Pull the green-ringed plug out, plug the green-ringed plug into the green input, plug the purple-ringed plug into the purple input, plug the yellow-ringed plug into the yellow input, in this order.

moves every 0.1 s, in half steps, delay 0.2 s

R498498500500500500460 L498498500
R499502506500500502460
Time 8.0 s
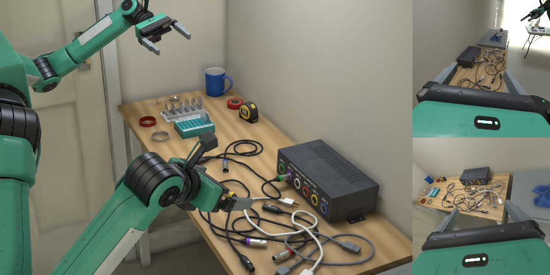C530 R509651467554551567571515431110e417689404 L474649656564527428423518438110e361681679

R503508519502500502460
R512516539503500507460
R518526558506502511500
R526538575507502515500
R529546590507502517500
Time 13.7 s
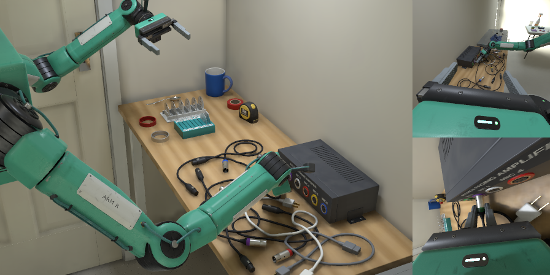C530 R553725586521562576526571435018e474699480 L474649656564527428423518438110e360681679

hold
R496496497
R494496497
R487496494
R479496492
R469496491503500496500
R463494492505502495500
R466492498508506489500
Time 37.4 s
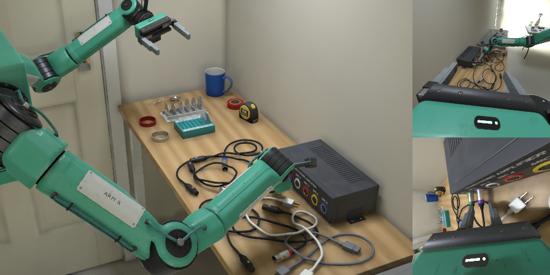C530 R550719579515565575535567435034e479692470 L474649656564527428423518438110e360681679

R468480486481442468500
R466484488481438468500
R468488486483440471500
R468490486484438473500
R468492486486436473500
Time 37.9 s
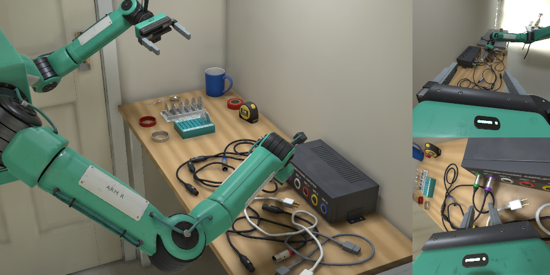C530 R542714574501575566577541452034e483685466 L474649656564527428423518438110e360681679

R468496486490434476500
R468500486492434476500
R466504486494434479500
R466506486495432481500
R468510486497432483500
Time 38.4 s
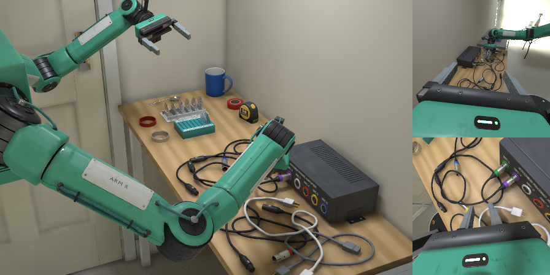C530 R534713571486584553599516501034e487679468 L474649656564527428423518438110e360681679

R469514489498436486500
R468520488500440488500e502504523
R471522493499452492500
R476524498501466494500
R486520502501482496500
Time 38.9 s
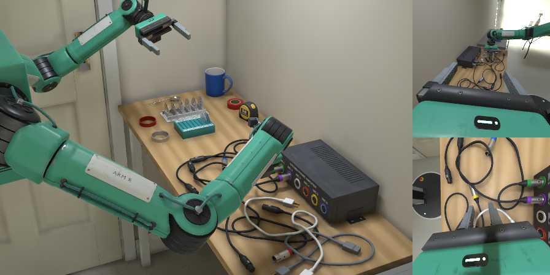C530 R526717568472588538583502556034e489677471 L474649656564527428423518438110e360681679

R491514503
R494506501500498500500
R496504499
hold
R498500500
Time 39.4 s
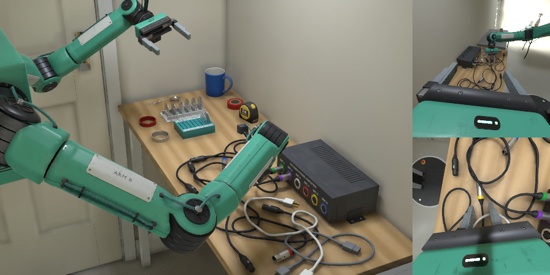C530 R522722569468589533572500569034e488679473 L474649656564527428423518438110e360681679

hold
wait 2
R498502500500502500495
R496510501
R493520505500504500500
R488528508500506498500
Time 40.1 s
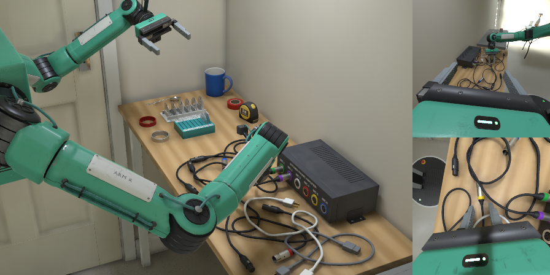C530 R522722569468589533572500569033e488679473 L474649656564527428423518438110e360681679

R486532512500506498500
R483528515500504500500
R483522517
R485514516
R488508510
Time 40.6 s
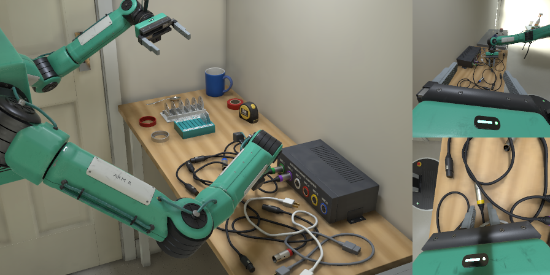C530 R519730572470589534575500566029e486682474 L474649656564527428423518439110e360681679

hold
R496500501
hold
hold
R498498500500500500471
